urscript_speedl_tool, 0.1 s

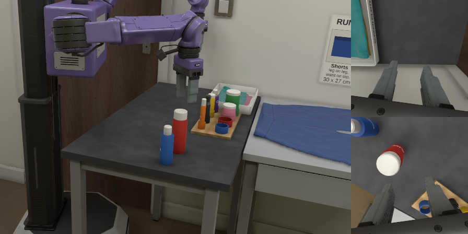R 57 348 1151, 3 100 1, -51 1 86, 52. L 107 305 1787, 0 100 0, -89 0 45, 40. Base. Camera 517, 2 34 94, 100 -7 0

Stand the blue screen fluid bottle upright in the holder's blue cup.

speedl(in_tool([0.145, -0.087, -0.005, -0.02, 0.04, -0.36]), a=5) # right
rq_move(105) # right
speedl(in_tool([0.000, 0.000, 0.000, 0.00, 0.00, 0.00]), a=5) # left
rq_move(146) # left
set_base([0.000, 0.000, 0.00])
